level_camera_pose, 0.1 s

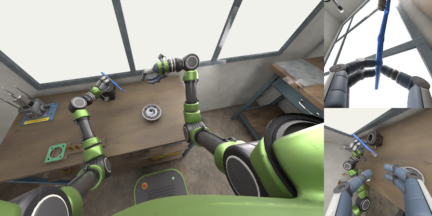R -82 421 482, -75 66 11, 65 67 36, 26, tips 0 -22 145, 12 21 146, -12 21 146. L -322 478 556, 63 -31 72, -23 80 55, 7, tips 0 13 128, 12 -11 130, -12 -11 130. Base. Camera 709, 0 82 57, 100 0 0
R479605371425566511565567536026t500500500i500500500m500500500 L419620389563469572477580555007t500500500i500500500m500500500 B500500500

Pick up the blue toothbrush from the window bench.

R470602365415552490550585516026 L415615385548452573505585553000t500493496i500506497m500505498
